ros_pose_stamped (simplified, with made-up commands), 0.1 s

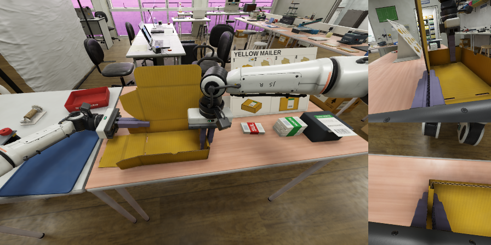R 450 -77 828, -2 -1 -100, -4 100 -1, 10. L 538 152 864, 9 -99 -10, -100 -9 0, 3. Base. Head 0 44. Camera 151 1 1241, 72 0 -70, 0 -100 0
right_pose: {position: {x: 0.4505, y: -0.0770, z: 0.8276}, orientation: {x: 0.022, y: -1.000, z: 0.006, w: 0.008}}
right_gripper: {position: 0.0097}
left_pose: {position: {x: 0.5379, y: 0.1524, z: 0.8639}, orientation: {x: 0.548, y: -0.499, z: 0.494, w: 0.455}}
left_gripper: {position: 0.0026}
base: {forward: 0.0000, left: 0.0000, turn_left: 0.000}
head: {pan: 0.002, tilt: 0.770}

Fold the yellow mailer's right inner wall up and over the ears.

right_pose: {position: {x: 0.4539, y: -0.0766, z: 0.8227}, orientation: {x: 0.005, y: -1.000, z: 0.010, w: -0.004}}
right_gripper: {position: 0.0247}
left_pose: {position: {x: 0.5307, y: 0.1443, z: 0.8629}, orientation: {x: 0.541, y: -0.504, z: 0.480, w: 0.472}}
left_gripper: {position: 0.0000}
base: {forward: 0.0001, left: -0.0002, turn_left: 0.000}
